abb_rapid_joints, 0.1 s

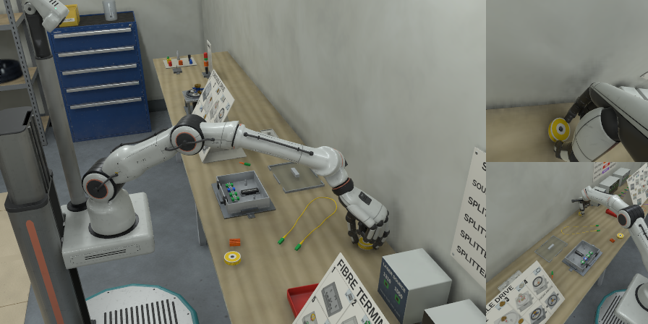R joints 25 53 51 -29 48 15, 818 -378 23, -1 0 -100, 73 -68 -1, 23, tips 21 35 176, 22 98 178, 9 61 93, -14 58 83, -30 58 75. Torso joints 405. Base. Camera 189 -1406 952, 21 85 -48, 97 -25 -4
MoveAbsJ [25.1,53.4,51.5,-29.2,47.9,14.8], vmax, fine, tool0;
g_MoveTo 23.1;
Set_thumb [21.3,35.0,176.1];
Set_index [21.9,97.6,177.6];
Set_middle [9.3,61.1,93.1];
Set_ring [-13.8,57.7,83.1];
Set_little [-30.5,58.3,74.9];
Set_torso [404.7];
Set_base [0.0,0.0,0.0];

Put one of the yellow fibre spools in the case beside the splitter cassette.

MoveAbsJ [25.0,52.7,51.0,-29.3,49.2,14.0], vmax, fine, tool0;
g_MoveTo 8.5;
Set_thumb [22.3,44.4,174.3];
Set_index [22.9,88.8,175.7];
Set_middle [9.3,62.2,90.8];
Set_ring [-14.0,58.5,80.8];
Set_little [-30.4,59.0,72.8];
Set_base [0.0,0.1,0.0];
